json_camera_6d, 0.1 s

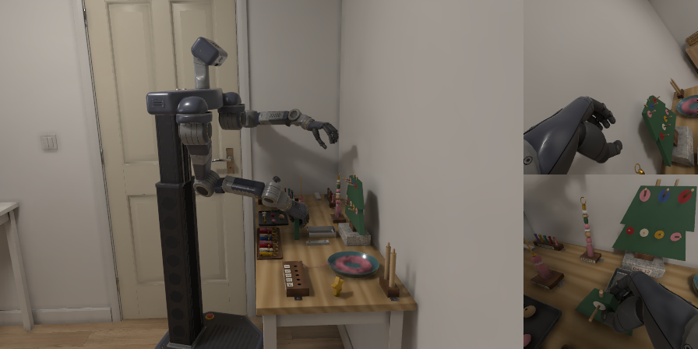R 150 194 1703, -1 67 74, 100 -3 4, 15, tips 16 32 124, 21 62 126, 4 62 125, -12 61 122, -27 59 109. L 301 -140 1802, 40 89 -23, -53 43 73, 31, tips 15 -23 125, 21 -70 125, 4 -69 125, -13 -70 122, -27 -73 109. Base. Camera 664, -2 -97 -24
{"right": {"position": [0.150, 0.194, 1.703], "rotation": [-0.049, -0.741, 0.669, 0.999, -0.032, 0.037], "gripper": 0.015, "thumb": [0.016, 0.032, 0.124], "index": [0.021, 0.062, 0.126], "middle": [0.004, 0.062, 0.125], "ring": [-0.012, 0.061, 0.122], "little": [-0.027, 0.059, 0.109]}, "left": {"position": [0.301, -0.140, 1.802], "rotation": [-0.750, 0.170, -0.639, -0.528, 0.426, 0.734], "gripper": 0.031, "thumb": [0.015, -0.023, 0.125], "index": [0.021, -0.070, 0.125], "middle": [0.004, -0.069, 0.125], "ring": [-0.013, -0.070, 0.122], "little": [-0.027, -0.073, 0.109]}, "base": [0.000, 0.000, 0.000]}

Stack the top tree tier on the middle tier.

{"right": {"position": [0.150, 0.189, 1.701], "rotation": [-0.048, -0.741, 0.669, 0.999, -0.032, 0.036], "gripper": 0.000, "thumb": [0.017, 0.050, 0.118], "index": [0.021, 0.050, 0.122], "middle": [0.004, 0.056, 0.123], "ring": [-0.012, 0.058, 0.121], "little": [-0.027, 0.057, 0.109]}, "left": {"position": [0.301, -0.140, 1.802], "rotation": [-0.750, 0.171, -0.638, -0.528, 0.426, 0.735], "gripper": 0.032, "thumb": [0.015, -0.023, 0.125], "index": [0.021, -0.070, 0.125], "middle": [0.004, -0.069, 0.125], "ring": [-0.013, -0.070, 0.122], "little": [-0.027, -0.073, 0.109]}, "base": [0.000, 0.000, 0.000]}
